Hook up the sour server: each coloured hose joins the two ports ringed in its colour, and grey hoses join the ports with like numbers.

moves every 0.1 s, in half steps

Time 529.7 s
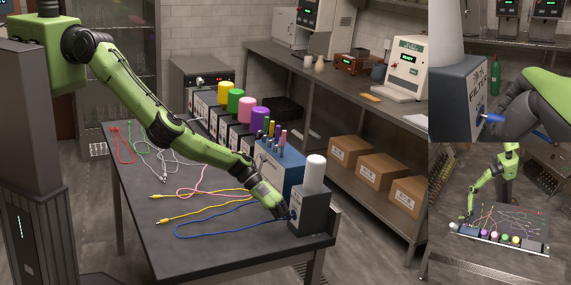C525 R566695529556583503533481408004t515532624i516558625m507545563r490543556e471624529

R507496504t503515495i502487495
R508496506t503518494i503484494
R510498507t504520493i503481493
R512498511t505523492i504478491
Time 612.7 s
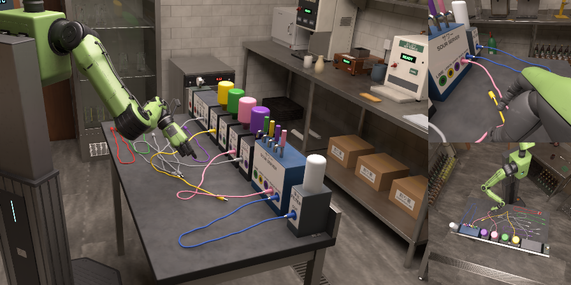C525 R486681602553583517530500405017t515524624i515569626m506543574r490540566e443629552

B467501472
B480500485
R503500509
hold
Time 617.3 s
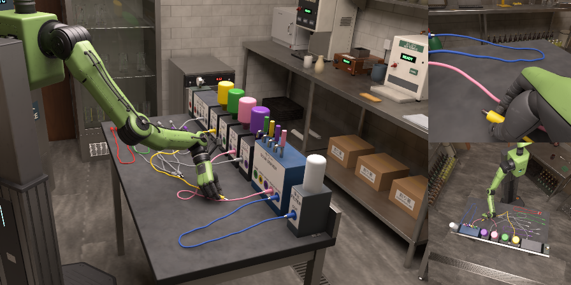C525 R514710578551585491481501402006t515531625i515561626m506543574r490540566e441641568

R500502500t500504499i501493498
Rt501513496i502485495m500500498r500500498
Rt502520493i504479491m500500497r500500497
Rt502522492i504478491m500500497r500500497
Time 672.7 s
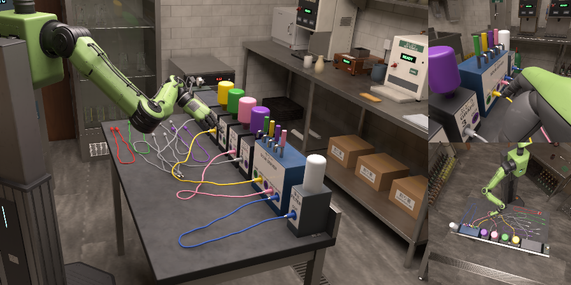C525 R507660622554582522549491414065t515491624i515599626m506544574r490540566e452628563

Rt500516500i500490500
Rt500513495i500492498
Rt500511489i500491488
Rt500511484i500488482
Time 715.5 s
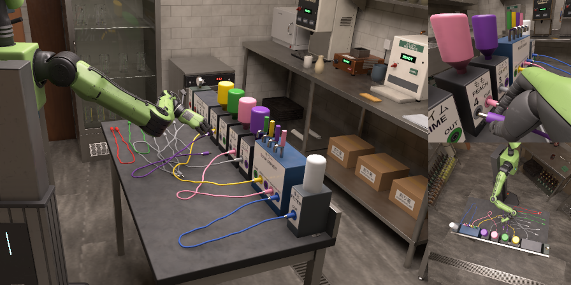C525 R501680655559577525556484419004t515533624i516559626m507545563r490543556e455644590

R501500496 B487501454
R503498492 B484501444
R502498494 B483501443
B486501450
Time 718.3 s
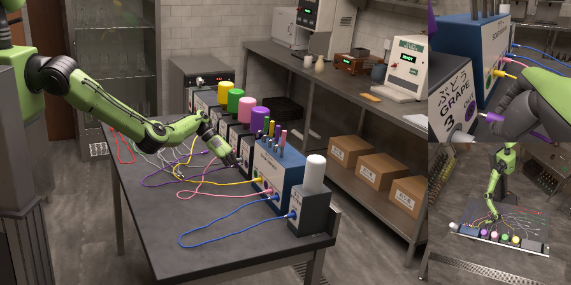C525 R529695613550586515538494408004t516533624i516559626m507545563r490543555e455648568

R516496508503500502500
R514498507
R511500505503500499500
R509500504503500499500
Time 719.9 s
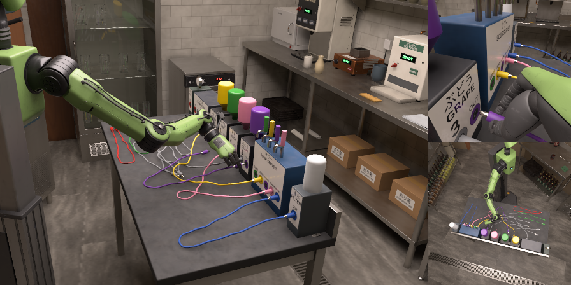C525 R531695613550585516538495408004t517533624i516559625m507545563r490543555e455647569

hold
hold
R497502501
R496506502502500501500
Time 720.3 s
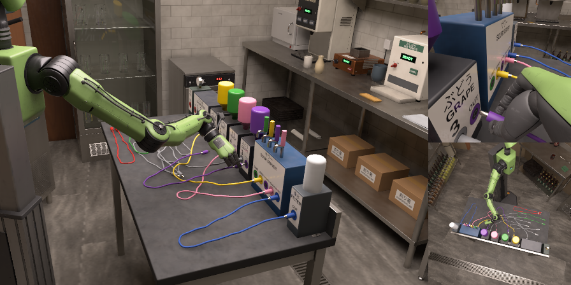C525 R531695613550585516538495408004t517533624i516559625m507545563r490543555e455648569

R499506504
R508502506502500501500
R513500506502500501500
R511500505502500501500t500509498
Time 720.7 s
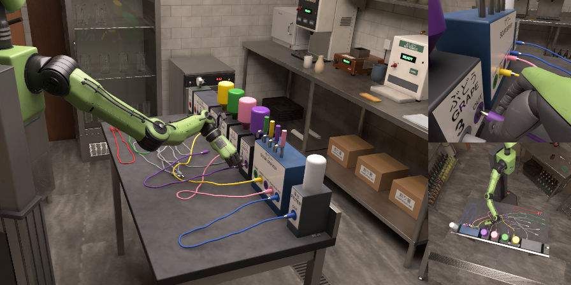C525 R532696614549586517538497408004t517533624i516559625m507545563r490543555e455647570

R508500506502500501500
R503500502
hold
Rt501511497i502489497
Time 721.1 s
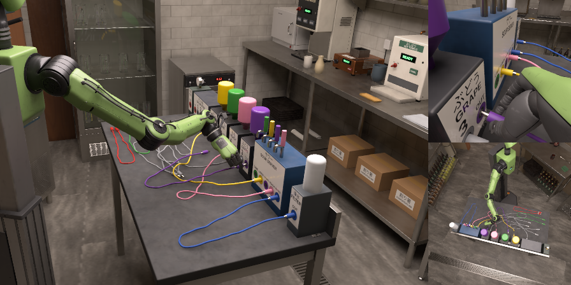C525 R533696614548586518538498408004t516533624i516559625m507545563r490543555e455647571

Rt501509497i501491497
R504498501t502514495i503485495
R506498502501498498500t502518493i503481492
R509496504501496498500t503521492i504479491
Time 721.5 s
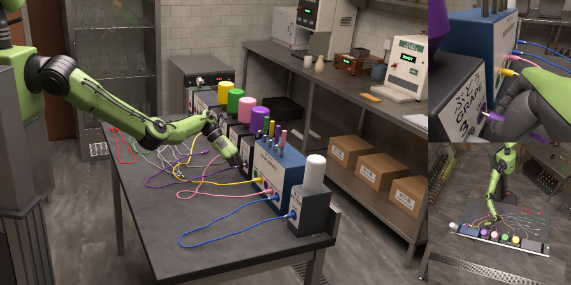C525 R533696614548586518539498408002t515534623i516559625m507545563r490543555e455647571

R511496505500496500500t504523491i505476490
R513498506t504525489i505474488
R512498508503498499500
R513498509t506525490
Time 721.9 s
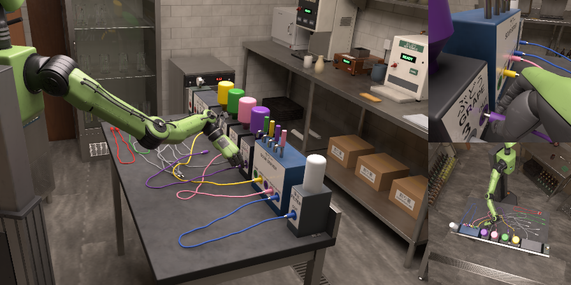C525 R534695614548586519540498408002t513536623i516559625m507545563r490543555e455647572

R515500510503498499500
R513502509
hold
hold
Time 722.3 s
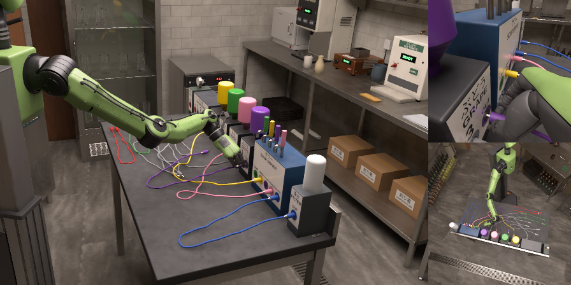C525 R535695615547586520540499408002t513536623i516559625m507545563r490543555e455646573

R506502506t505517494i503481493
R502502504t502505498i501494498
R501502503498498499500t500499500i500501500
R497502501498496499500t500497500i500502500
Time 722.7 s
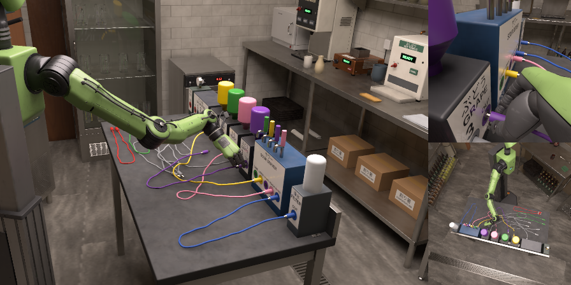C525 R535695615548586520541498409004t513535623i515562626m507545563r490543555e455646572

R486502496493490496500t500496500i500502499
R476500489489482495500t500495500i500503499m500500501
R473500487487478494500t501496501m500500502r500498505
R476500489489480495500t501497501m500499507r500497506
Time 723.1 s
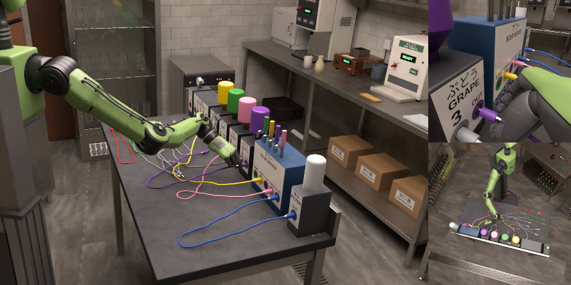C525 R531695613549585519551491414010t513530623i515565625m507545564r490542557e455647564

R486502496494488498500t501498501m500499504r500497507
R496502499m500499507r500499506
Rm500500505
R500500500500500500500t501500500m500500505
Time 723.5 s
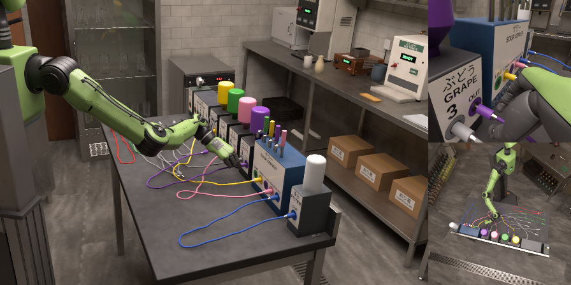C525 R529696613548585519555488417012t514528624i515566625m507543572r490540565e456647561

Rt501504500i500497500
Rt501505500
Ri500497500
Rt500504500i500496500
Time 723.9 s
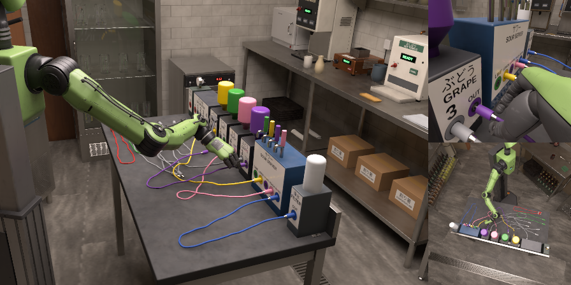C525 R529696613548585519555488417006t515533624i515563625m507543574r490540566e456647561

Rt500504500
Ri500496500
Rt500504500i501496500
Rt499504500i500496500
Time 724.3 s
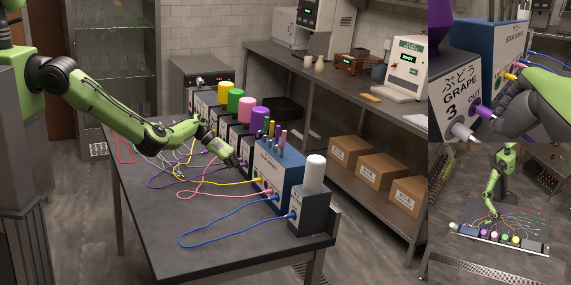C525 R529696613548585519555488417000t515536624i516558625m507543574r490540566e456647561

Rt499504500i500496500
Rt500505499i500496499
Rt501513495i502487495m500500498r500501498
Rt502516494i503484494m500500497r500500497
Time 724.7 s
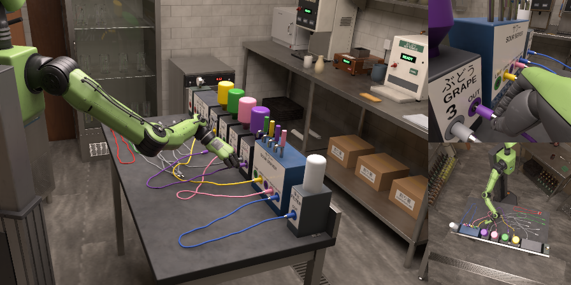C525 R529696613548585519555488417000t515538624i516557625m507544573r490541564e456647561

Rt502516494i503484494m500500497r500500497
Rt502516494m500500497r500500497
R502500501t502517494i503483494m500500497r500500497
R503498502i503482493m500500497r500500497
R507498504t502521492i503480492m500500497r500501497
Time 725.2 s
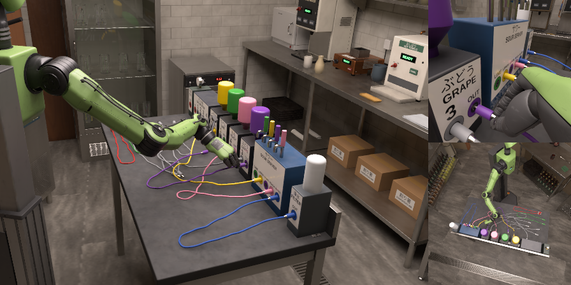C525 R529695612548585519555488417000t515538624i517557626m507544568r490540559e456648561

R512498508503500499500t502524490i503477489m500500497r500501497
R517496514504498501500t503526488i504474487m500500497
R525496517504498501500t503529486i504471485m500500497r500501498
R527498518504498501500t504531485i506470484m500501498
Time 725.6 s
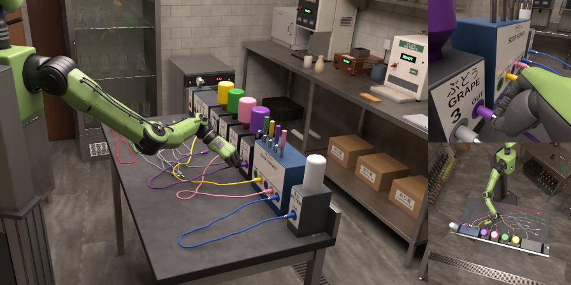C525 R531695614548585520554490417000t515539624i516557626m507544564r490542556e456647563

R524498514m500501498r500501499
R523496513503498499500r500501499
R524498511
hold
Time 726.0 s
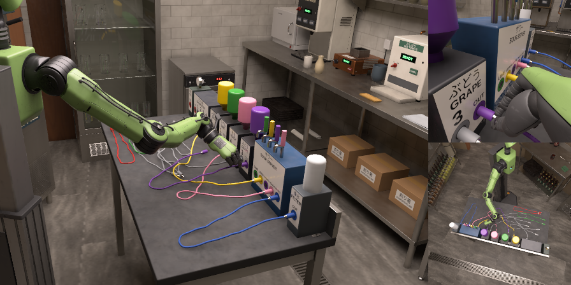C525 R531695614547586520554490416000t514539624i516557625m507545563r490543555e456647565

hold
R517500507t504527488i505473487m500500501r500500501
R511502505499496497500t502511495i502488495m500499505r500498505
R504502501t501493499i500506499m499499508r500498508
R498502499499498497500t500486500i499512500m499499509r500500507
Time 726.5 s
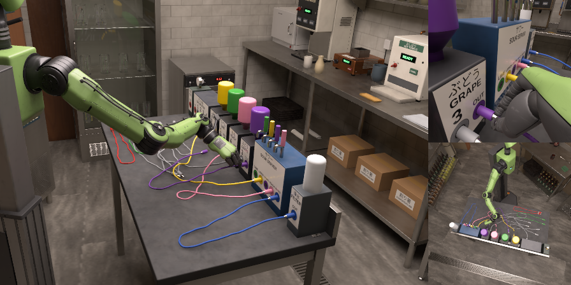C525 R531695614548586520555489417000t514538624i516558625m507544568r490541560e456647563

R494500498t501484501i499513501r500499506
R488494497497500498500t500490501i499511501
R481478492495502497500t500497500i500503500m500500502
R477462492493502496500i500499500m500500501
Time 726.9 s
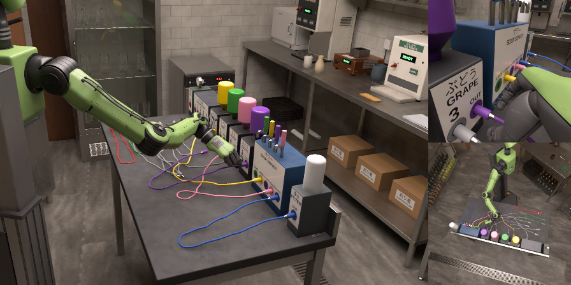C525 R529693613549585518554486417019t515524624i515571626m506543574r490540566e456647561

R469452492493504493500
R462450492493506493500
R459454490492504494500
R462464489493504496500
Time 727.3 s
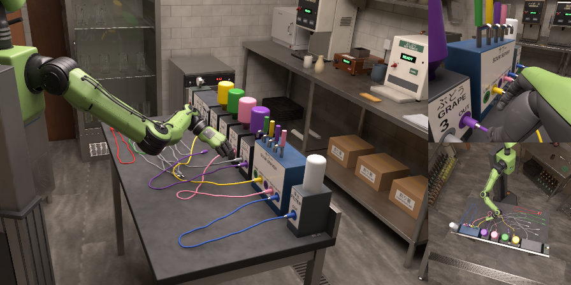C525 R521683610554583512551479416018t515524624i515570626m506543574r490540566e458644557

R477480495
R494494498
R500500500
hold
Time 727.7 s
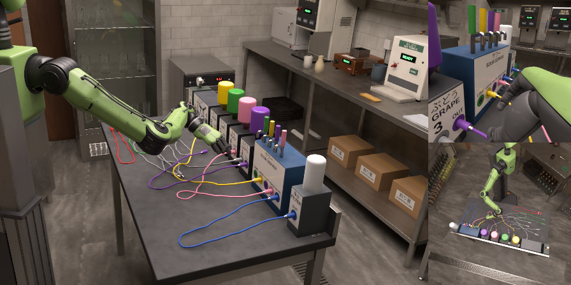C525 R518680610555583510549477416018t515524624i515570626m506543574r490540566e458643556

B500500501
B501500509
B503500525
B504500543
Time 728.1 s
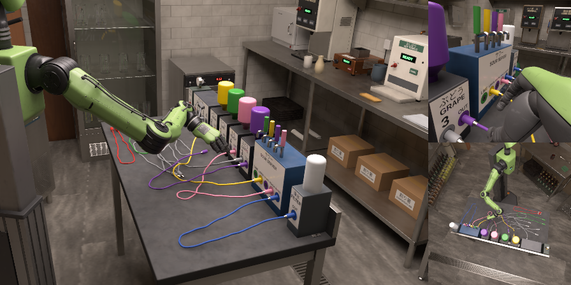C525 R517680613555583511551477417018t515524624i515570626m506543574r490540566e458643560

R498500506 B505500556
R497498505 B506500564
B507500567
B506500564
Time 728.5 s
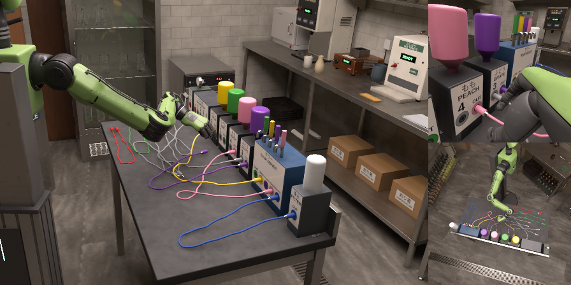C525 R502680649551583522566478429018t515524624i515570626m506543574r490540566e455643584

B506500556
B505500543
B503500527
R502500497
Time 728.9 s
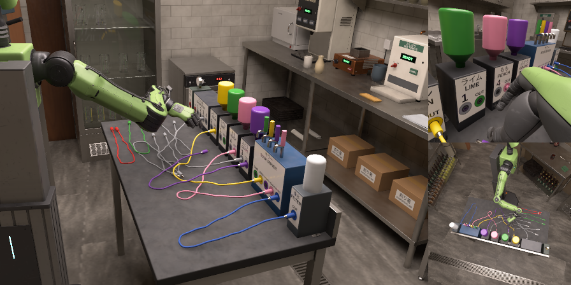C525 R487680672548583528575477438018t515524624i515570626m506543574r490540566e449643601

R503500495
R502500497500500500500
hold
hold
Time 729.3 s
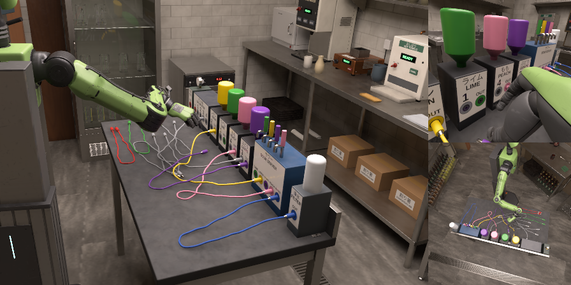C525 R487680672548583528575477438018t515524624i515570626m506543574r490540566e449643600

hold
hold
R499502497
R501518488507506500500
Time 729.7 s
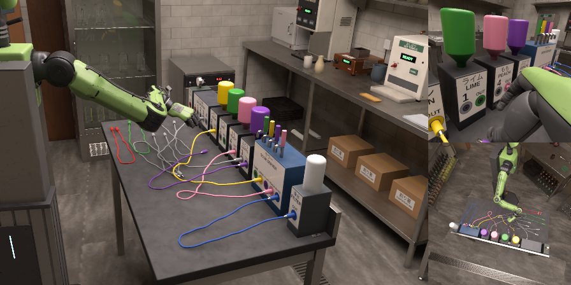C525 R487680672548583528575477438018t515524624i515570626m506543574r490540566e449643600

R500538478514514500500
R498558470519518500500
R499568466521516502500
R502564472515512503500
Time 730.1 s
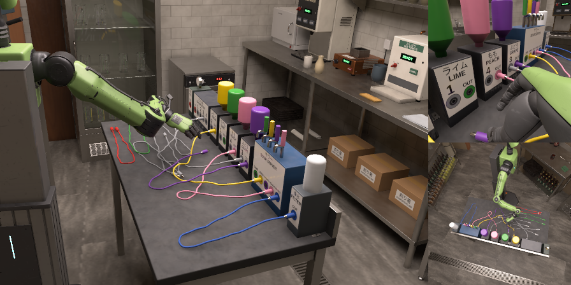C525 R487690667551580532569485429018t515524624i515570626m506543574r490540566e448647596

R499552483508506506500
R499530494505502503500
hold
hold
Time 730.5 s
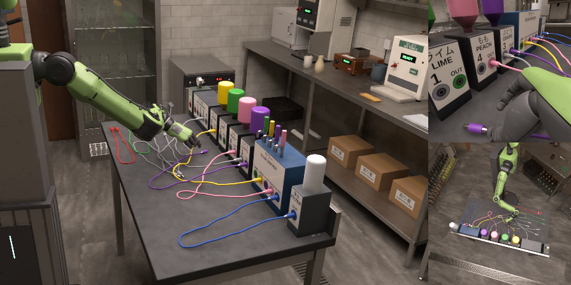C525 R487699664551579535566491425018t515524624i515570626m506543574r490540566e446650594

hold
R514496514499502502500
R530492527501504503500
R540500534501504506500
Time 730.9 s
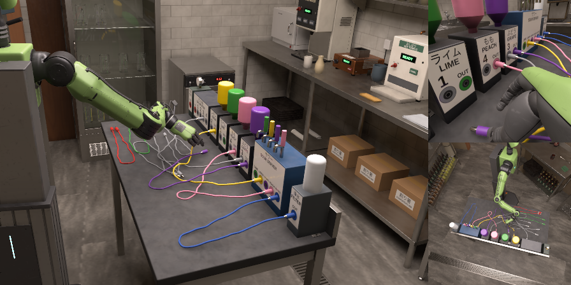C525 R492698667550579534565492424018t515524624i515570626m506543574r490540566e445650598

R538512530500504507500
R524526518503502507500
R509538504503498507500
R501540498504498505500
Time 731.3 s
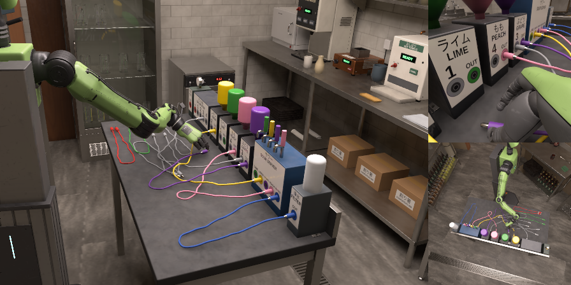C525 R496705671546582535564497424018t515524624i515570626m506543574r490540566e443651603

R499534497504498505500
R500528500502498504500
R500522500
R500512500501500503500
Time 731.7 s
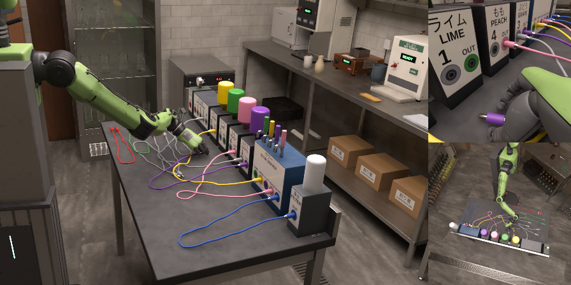C525 R496710671543582537565500424018t515524624i515570626m506543574r490540566e441653603

hold
hold
hold
Rt500504500i500494499
hold
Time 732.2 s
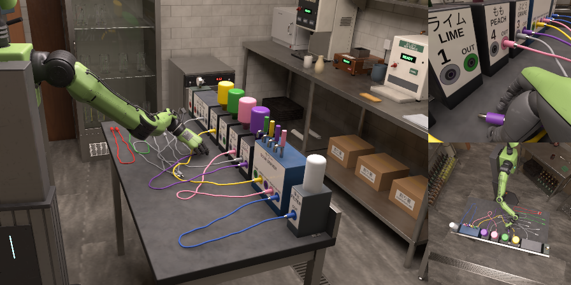C525 R496711671543582537565500424015t516525624i516567625m506543574r490540566e441653604

Ri500494500
Rt499504500i500496500
Ri500496500
Rt499504500i500495500
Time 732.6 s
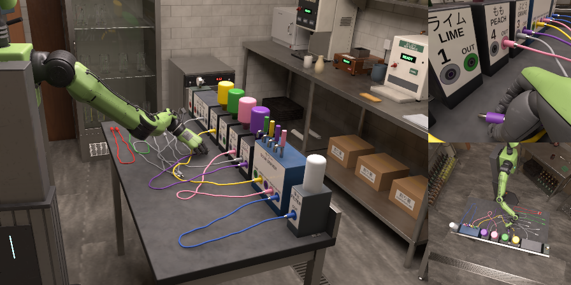C525 R496711671543582537565500424009t516529624i516562625m506543574r490540566e441653604

Rt499504500i500495500
Rt499504500i500495500
Rt499502500
R500502500t499507498i501493497m500500499r500500499
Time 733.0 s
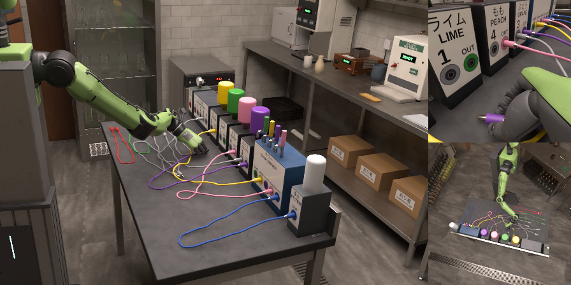C525 R496710671543582537565500424005t516531625i516559626m506543574r490540566e441653604

Rt500514495i502486494m500500497r500500497
Rt501520493i503482492
Ri503483493m500500497r500500497
Rm500500497r500500497
Rm500500497
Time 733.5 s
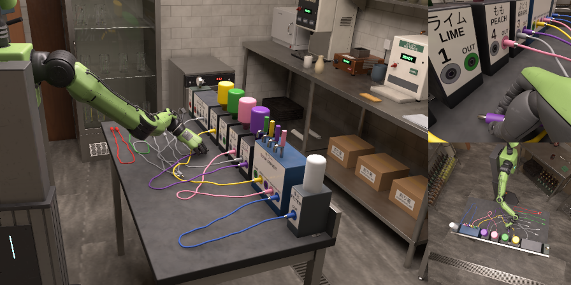C525 R496711671543582537565500424003t516532624i516557625m506544570r490540561e440653604

Rm500500497r500500497
hold
R497488498499500497500m500500497r500501497
R492466494497500493500
R488440492495498489500t500513496i502488496m500500497r500501498
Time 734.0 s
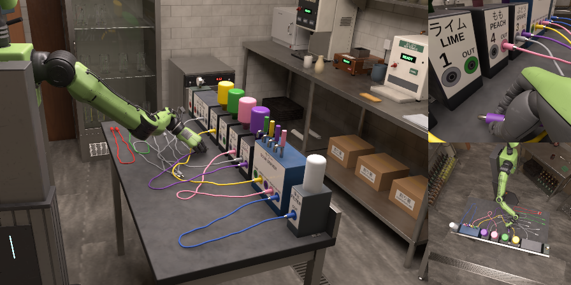C525 R495707670545582537565498424003t516532624i516557625m506544566r490541558e442652602

R485422490493496486500t500508498i501493498m500500497r500501498
R483414486492492483500t500509498i501492498r500501499
R481414485491488482500t501511497i502489496m500501498r500502499
R483424486491486482500t501513496i502487495
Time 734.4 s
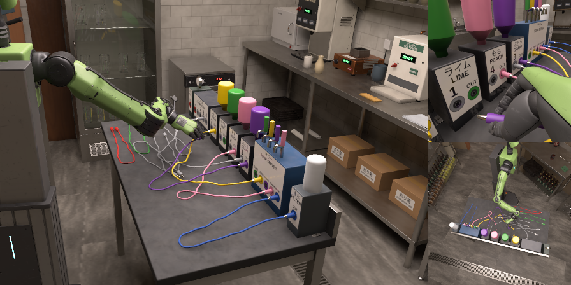C525 R492689668553578535569485429004t516532624i516558626m506544563r490543556e449645597

R483438489491484484500t501515495i502485494
R486458493492488490500t502517494i503484494
Rt501515495i502486495
R500496500498500499500t501509497i502492497
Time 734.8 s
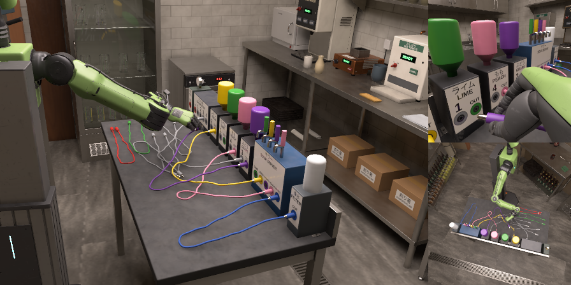C525 R489680666556575535573476436004t516533624i516558625m506545562r490544556e453640594

Rt500507498i501492497
R500500500t501508498
hold
Ri501492498
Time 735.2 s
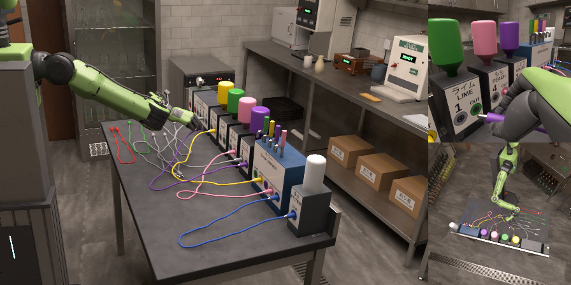C525 R489680666556575535573476435005t516532624i516558625m506545562r490544556e453640594

B500500499
B499500492
B499500479
R501500498 B498500464
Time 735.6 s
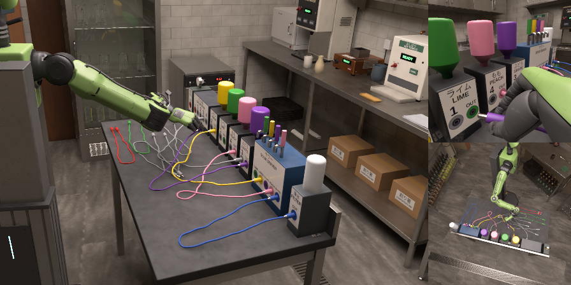C525 R492680662557575533571476434005t516532624i516558626m506545562r490544556e454640591

R502500497 B497500452
B496500442
B496500434
R499500497 B496500429
